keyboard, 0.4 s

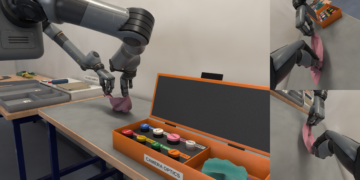R -51 257 1084, 1 100 5, -19 -5 98, 0, tips 18 45 121, 24 55 124, 6 54 123, -14 43 56. L -162 273 1208, 4 100 -2, -85 5 53, 0, tips 16 -36 125, 24 -49 124, 6 -48 125, -14 -42 56. Camera 397, 0 21 98, 100 0 0

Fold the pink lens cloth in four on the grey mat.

R> d9 r40 w12 e3 j1 L> d6 r44 w13 q9
